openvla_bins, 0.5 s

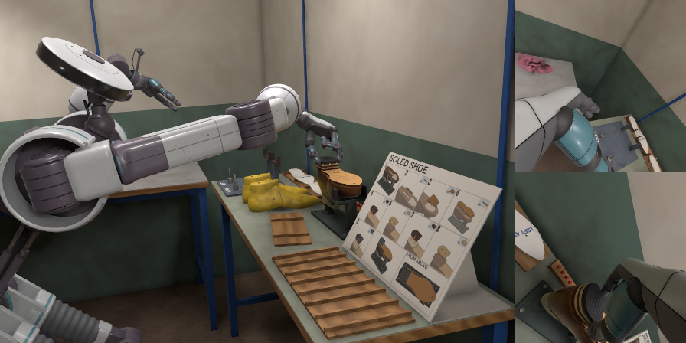R 237 -43 1540, 17 90 -40, 97 -9 20, 35, tips 22 21 153, 21 96 155, 9 56 78. L -342 -287 1881, 83 55 -2, 3 -9 -100, 119, tips 21 14 152, 30 -130 154, 6 -130 154. Base. Camera 531, -6 -97 -23

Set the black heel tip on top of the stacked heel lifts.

128 128 128 128 128 128 94 127 112 129 127 144 129 128 127 130 128 128 128 128 128 128 255 128 128 128 128 128 128 128 128 128 128 128 128
